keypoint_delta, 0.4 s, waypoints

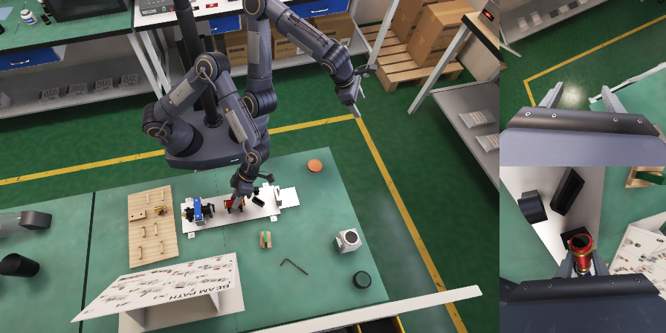R -117 979 410, -41 83 -38, 18 -34 -92, 35. L 344 794 692, 53 84 -11, -33 8 -94, 74. Base. Camera 1049, -5 87 49, 100 6 0

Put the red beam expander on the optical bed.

R499514500505498491501504509 L500500500500500499500500499 B500500500
